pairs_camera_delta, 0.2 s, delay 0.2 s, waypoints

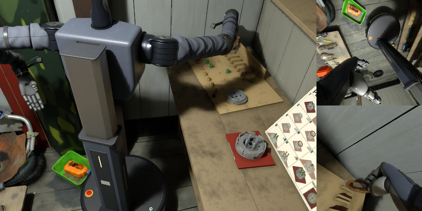R 423 -427 1661, 37 57 74, -17 -74 65, 0, tips 15 39 124, 17 52 126, 7 45 63, -10 43 56, -22 42 51. L -575 -33 1333, 59 61 -52, 9 -70 -71, 96, tips 15 12 123, 21 -106 124, 4 -106 125, -13 -107 122, -28 -104 102. Base. Camera 1798, -1 -73 -69

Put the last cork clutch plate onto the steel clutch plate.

R: position x=+0 y=-5 z=-5 rotation rx=-0.5 ry=+0.0 rz=+0.1 thumb thumb_x=+1 thumb_y=+13 thumb_z=-4 index index_x=+2 index_y=-13 index_z=-5 ring ring_x=+0 ring_y=+0 ring_z=+0 little little_x=+0 little_y=+0 little_z=+0 | L: position x=+0 y=+0 z=+0 | base forward=+0 left=+0 turn_left=+0.1
